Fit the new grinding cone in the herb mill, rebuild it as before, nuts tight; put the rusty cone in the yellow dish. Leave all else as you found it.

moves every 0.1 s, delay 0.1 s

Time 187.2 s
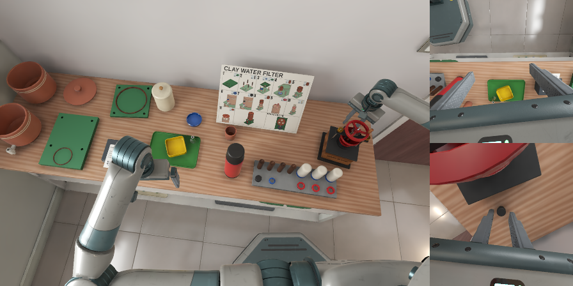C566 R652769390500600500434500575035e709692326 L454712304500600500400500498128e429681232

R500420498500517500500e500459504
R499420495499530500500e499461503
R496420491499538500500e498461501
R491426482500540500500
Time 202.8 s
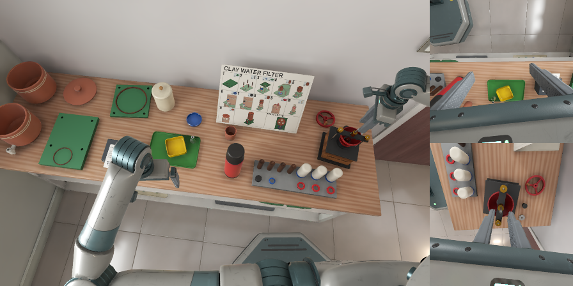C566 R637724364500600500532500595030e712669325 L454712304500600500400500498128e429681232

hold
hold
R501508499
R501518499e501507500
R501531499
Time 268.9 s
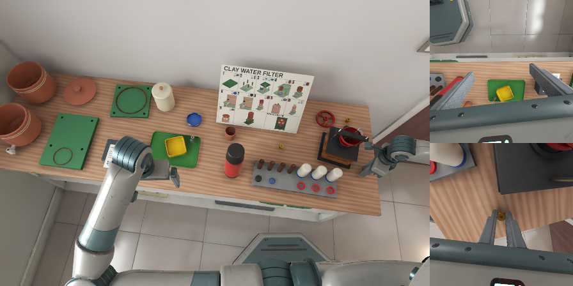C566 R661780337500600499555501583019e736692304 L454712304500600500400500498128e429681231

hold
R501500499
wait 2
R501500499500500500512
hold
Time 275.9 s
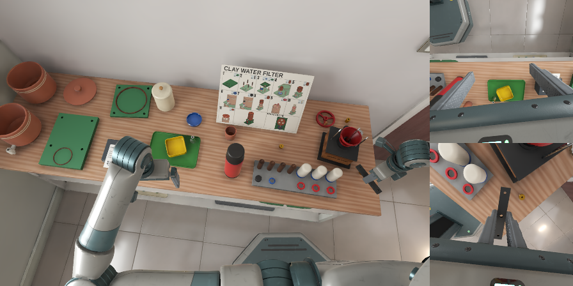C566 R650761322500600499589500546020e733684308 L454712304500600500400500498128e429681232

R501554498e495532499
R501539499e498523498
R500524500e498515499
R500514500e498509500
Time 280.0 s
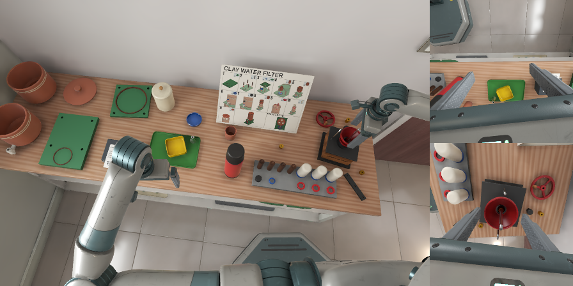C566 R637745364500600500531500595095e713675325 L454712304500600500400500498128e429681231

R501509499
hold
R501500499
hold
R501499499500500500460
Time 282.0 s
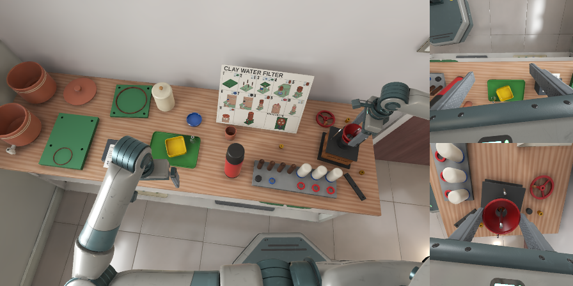C566 R637739364500600500531500595082e713671325 L454712304500600500400500498128e429681231

R501458499
R501458499
R501458499
R498459499500502500500e495477499
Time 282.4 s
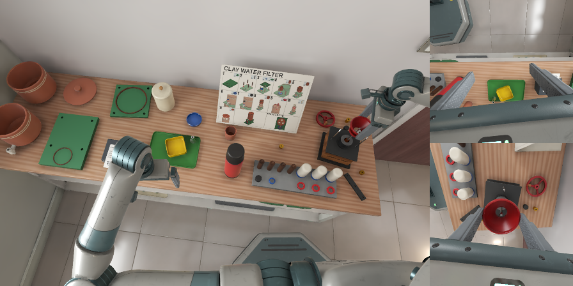C566 R637722364500600500531500595082e712662325 L454712304500600500400500498128e429681231

R483467498500509500500e483478506
R464476496500517500500e470480513
R443486494500525500500
R431495493500530500500
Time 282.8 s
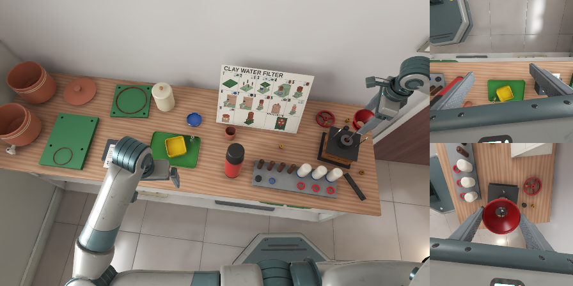C566 R632712363500600500540500592082e707656326 L454712304500600500400500498128e429681231

R428509492500532500500
R432523493501533501500
R446542494501533501500e453515518
R460557496501533501500e466524514
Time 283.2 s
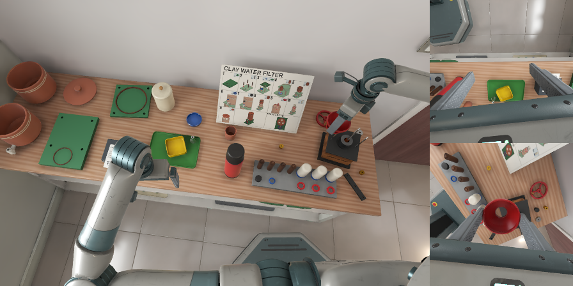C566 R604716361501600500575499566082e683655336 L453712304500600500400500498128e429681232

R476569497500533501500e477532511
R486575498500532501500
R494577498500526501500
R498576499501518501500
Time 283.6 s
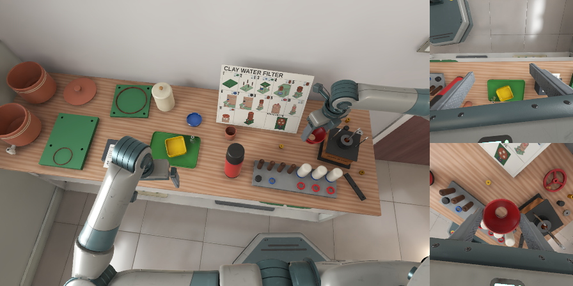C566 R595737360501600499594500535082e677663339 L454712304500600500400500498128e429681232

R500573499
R501568498e493540501
R501554498e493533500
R501539499e496525499
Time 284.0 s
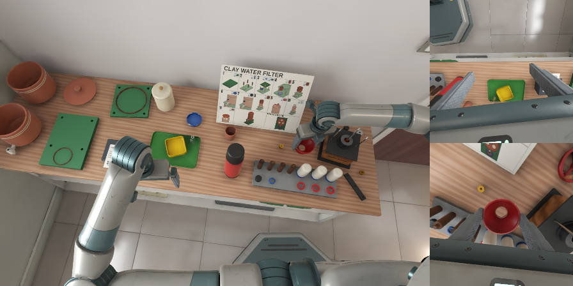C566 R594764360500600500598500520082e675680340 L454712304500600500400500498128e429681231

R501523499e498516499
R502514499500500500500
hold
hold
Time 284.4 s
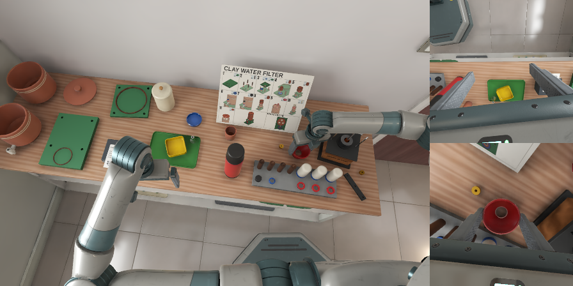C566 R594776360500600500598500520082e674686340 L454712304500600500400500498128e429681231

hold
R501500499500500500511
hold
hold
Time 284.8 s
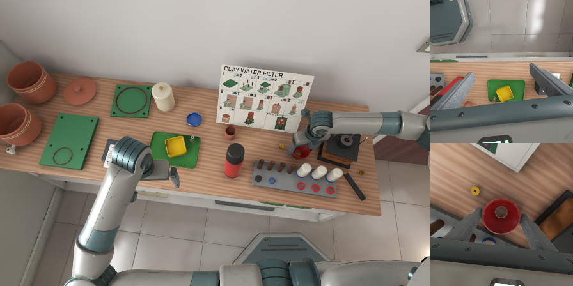C566 R594776360500600500598500520093e674687339 L454712304500600500400500498128e429681232

hold
R501498500
R501491500
R500481499
R500464499
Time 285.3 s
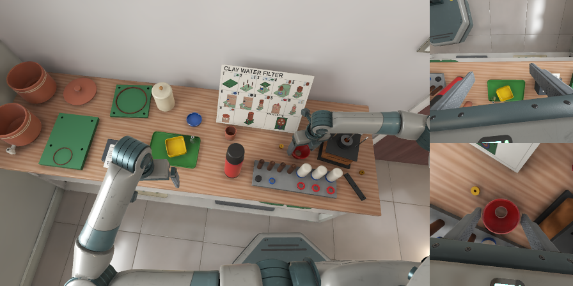C566 R594774360500600500598500520093e674686340 L454712304500600500400500498128e429681232

R501448499500499500500
R501433499500493500500e504459500 Le500498501
R503425499500486500500e504454499
R508421499500476500500e509452496
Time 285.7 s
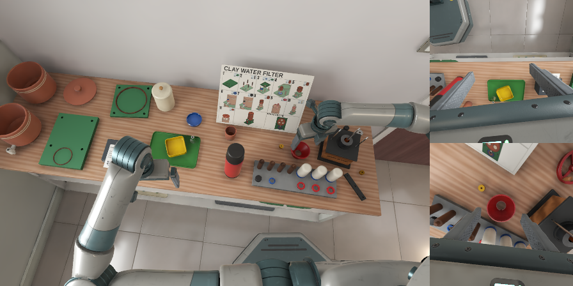C566 R594756360500600500597500525093e676677340 L454712304500600500400500498128e429681231

R516423500500469500500
R532430502499465500500
R546441503499465500469
R562461504499465500500
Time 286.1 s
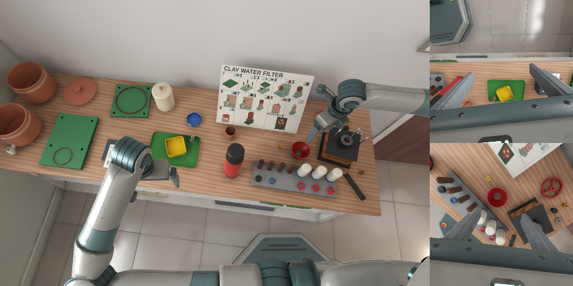C566 R601730361500600500581500559093e682661337 L454712304500600500400500498128e429681231

R572480505500465500500
R574494505500466499500e555503476
R568500504500469499500
R550505502500476499500
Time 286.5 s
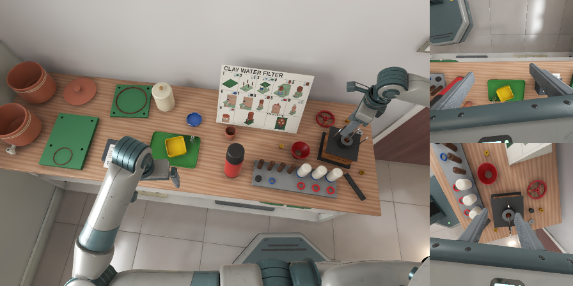C566 R629722363500600500545500589062e706659328 L454712304500600500400500498128e429681231

R532508501500484500500
R516507501500491500500
R507503500
hold
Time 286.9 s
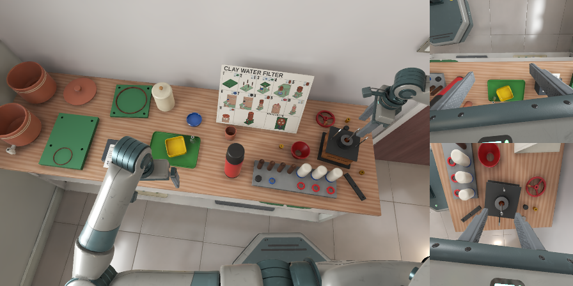C566 R637725364499600500531500595062e713662324 L454712304500600500400500498128e429681231

hold
R501507499
R501517499
R501532499
R501543499
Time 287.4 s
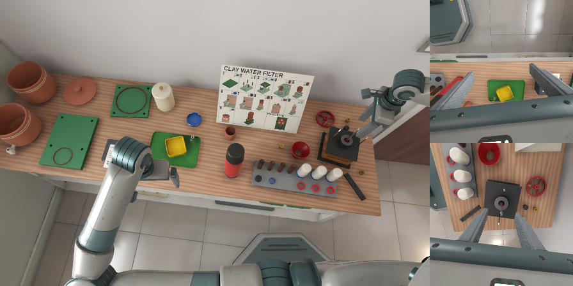C566 R637728364500600500531500595062e713665324 L454712304500600500400500498128e429681231

R501551499e499527503
R501553499e498526503 Le500500502
R501549499
R501544499
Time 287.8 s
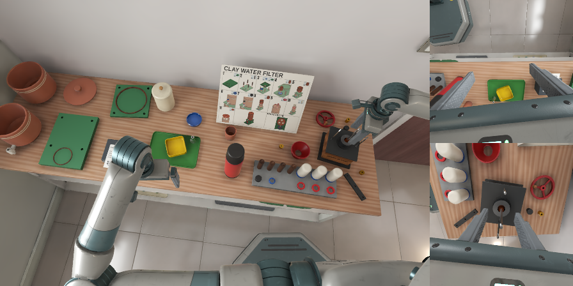C566 R637747364500600500531500595062e713674325 L454712304500600500400500498128e429681231

R501531499
R501520499
R501509499
hold
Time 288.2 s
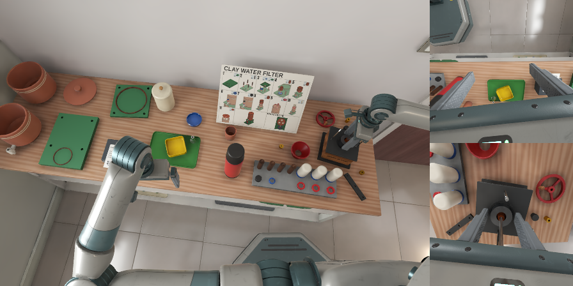C566 R637757364500600500531500595062e713679325 L454712304500600500400500498128e429681232

hold
hold
R500499499500500500460
R500499499500500500460
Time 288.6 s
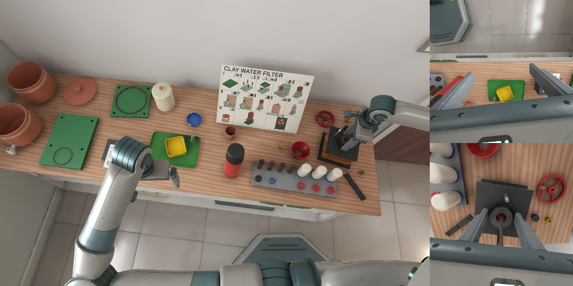C566 R637758364500600500531500595062e713680325 L454712304500600500400500498128e429681232

R501499499500500500460
R501499499500500500490
R501499499500500500490
R501499499500500500490
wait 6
L501499499
L501500500
hold
L501501500500500499500
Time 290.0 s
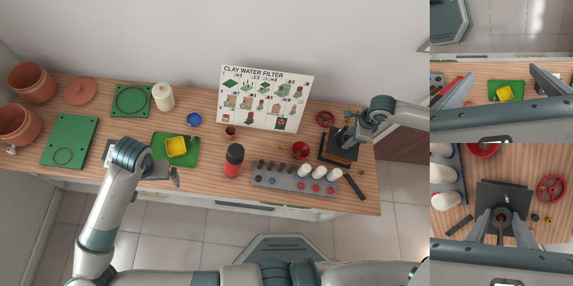C566 R637758364500600500531500595049e713680325 L454712304500600500400500498128e429681232

L501501500
L501502501501501499500e501503502
L501501501501501499500e501504504
L501502502501501498500e501505504
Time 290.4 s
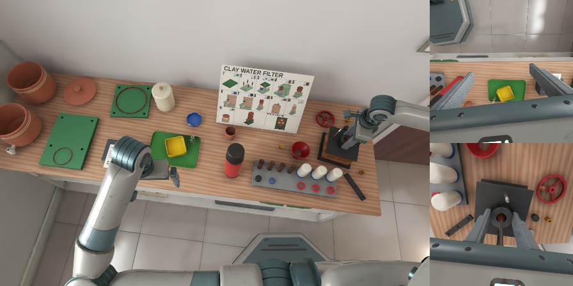C566 R637758364500600500531500595049e713679325 L454713305501600500400501499128e429683232

L501503502500501498500e500504503
L502504502500501498500e500504503
L502503503e500502504
L503503504501502498500e500503502
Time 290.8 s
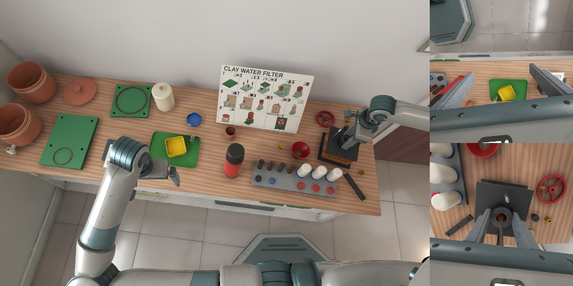C566 R637758364500600500531500595049e713679325 L454714305504600500400504500128e429684232

L503504504501502498500e500504502
L503505504501502498500e501506505
L503505505501502498500e501506506
L504505506501502498500e501505506
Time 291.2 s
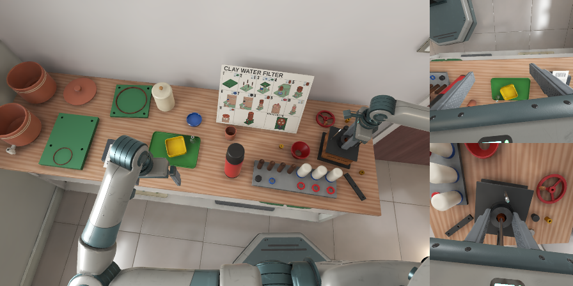C566 R637758364500600500531500595049e713679325 L455716308506600501400506502128e429687234

L504506507501502498500e501506507
L505505508501503497500e501505508
L506505508501503497500e501505508
L506505509501504497500e501504509
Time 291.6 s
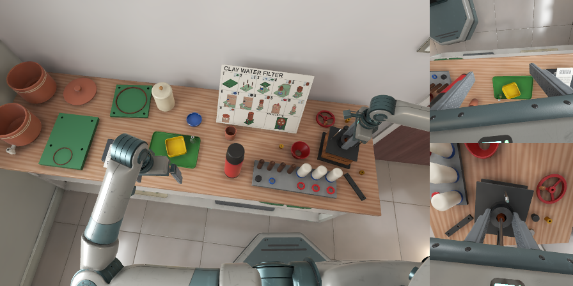C566 R637758364500600500531500595049e713679325 L455719310509600501401509505128e429689236

L507505510501504498500e501504510
L507505511501504498500e501503510
L508505511501504498500e502506512
L508504512501504498500e502506513
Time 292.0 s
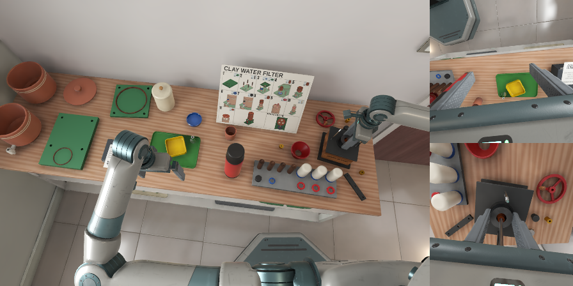C566 R637758364500600500531500595049e713679325 L458721314512599502401512510128e430691239

L509504513502505498500e502505513
L509503513502505498500e502504513
L510503514502505499500
L510502514501505499500e503502518
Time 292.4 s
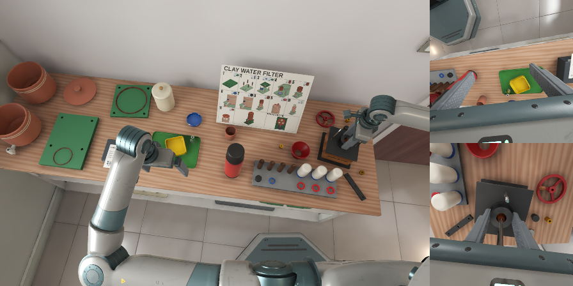C566 R637758364500600500531500595049e713679325 L461723320515599502402515517128e431693245

L511501515501505499500e503501518
L511500515502506499500e503501517
L511500516502506499500e503501517
L512499516502506500500e504501520
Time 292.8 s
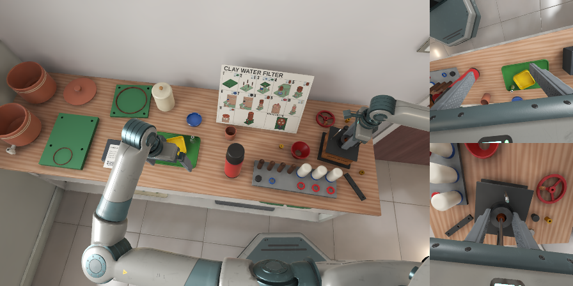C566 R637758364500600500531500595049e713679325 L464724326517599502404516523128e431693250

L512499516501506500500e504499520
L512498516501505500500e504497520
L512497516501505500500e504497519
L513497516501505500500e504495519
